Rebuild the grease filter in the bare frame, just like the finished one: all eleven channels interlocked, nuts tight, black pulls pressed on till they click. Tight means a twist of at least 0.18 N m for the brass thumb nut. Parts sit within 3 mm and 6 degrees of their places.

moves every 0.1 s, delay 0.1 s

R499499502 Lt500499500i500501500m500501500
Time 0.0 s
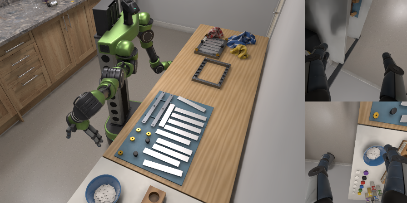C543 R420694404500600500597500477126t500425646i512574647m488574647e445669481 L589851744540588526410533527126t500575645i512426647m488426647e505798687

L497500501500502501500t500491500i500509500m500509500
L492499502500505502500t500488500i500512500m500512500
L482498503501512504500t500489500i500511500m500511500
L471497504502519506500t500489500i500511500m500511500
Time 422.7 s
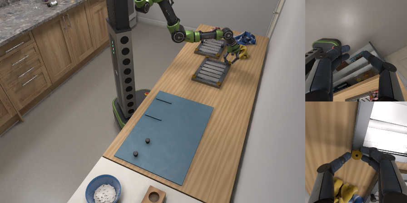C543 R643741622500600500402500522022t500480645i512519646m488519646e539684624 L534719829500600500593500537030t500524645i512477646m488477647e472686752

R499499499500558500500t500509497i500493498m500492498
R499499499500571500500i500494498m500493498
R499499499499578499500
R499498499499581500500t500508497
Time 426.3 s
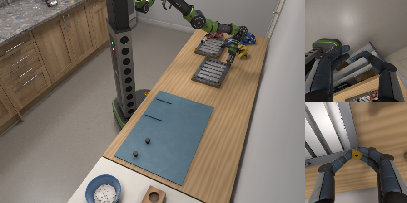C543 R643742622501600500566499575017t500482645i512516646m488516646e572659629 L533719829501600500593500537030t500524645i512477646m488477647e472686752

R499499499501455500500t500497499i500504500m500504500
R498499499501432500500t500497499i500504500m500505500
R497498499500422500500
R498498499499419500500t500499500m500502500
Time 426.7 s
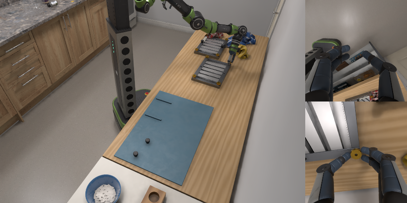C543 R644742622501600502543498590025t500478645i512520646m488520646e567665629 L534719829500600500593500537030t500524645i512477646m488477647e472687752

R498498499498418499500i500501500m500501500
R499499499498418499500t500499501i500501500m500501500
R500499499499419498500t500498501
R500499499500421498500t500502500i500498500m500498500
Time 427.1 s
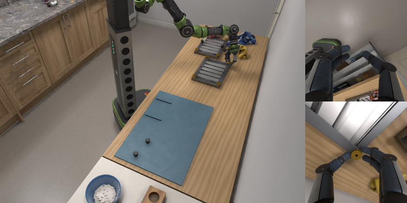C543 R643742622499600501458498591028t500477645i512522646m488522646e551678628 L533719829500600500593500537030t500524645i512477646m488477647e472687752

R501498499500425497500t500503500i500497500m500496500
R501498499500445497500t500504500i500496500
R501498499500470497500t500500501i500501500m500500501
R500499500500506498500t500503499i500498500m500498500
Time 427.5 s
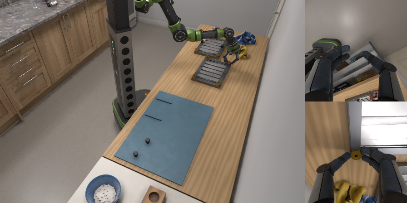C543 R643741622499600500404499529023t500479645i512519646m488520646e540684624 L534719829500600500593500537030t500524645i512477646m488477647e472686752

R499500499501537500500t500508497i500494498m500494498
R499500499501560500500t500501500i500500501m500499500
R499499499500573500500i500501500m500499500
R499499499499579499500t500504499i500499500m500496499
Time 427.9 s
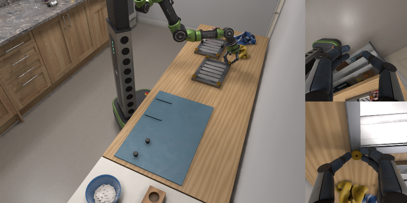C543 R643742622499600501415498552019t500481645i512517645m488518646e542683626 L534719829500600500593500537030t500524645i512477646m488477647e472686752

R499498499498581500500t500509497i500495498m500493498
R499498498498582500500t500510496i500494498m500493498
R499498499498582501500t500510496i500494498m500493498
R499497499499582501500t500509497
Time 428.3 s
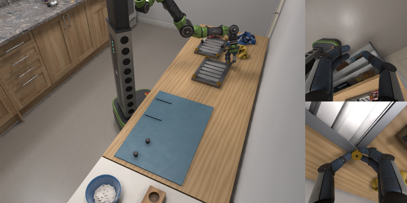C543 R643742622500600502483498599018t500482645i512517646m488516646e555675629 L534719829500600500593500537030t500524645i512477646m488477647e472687752

R498497499499581501500t500508497m500494498
R498496499499565501500t500504499i500498499m500498499
Rt500499500i500501500m500501500
R499497499500502501500t500498500i500502500m500502500
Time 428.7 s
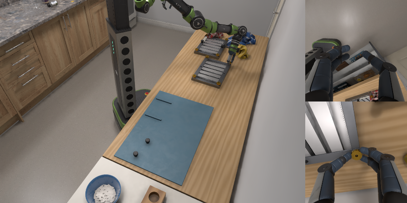C543 R643742622501600501562499578018t500482644i512517645m488516646e571660629 L533719829500600500593500537030t500524645i512477646m488477647e472687752

R499498499500466500500t500497500i500503500m500503500
R499499499500439500500m500503500
R498499499500425500500
R498498499499420500500t500498500i500502500m500503500
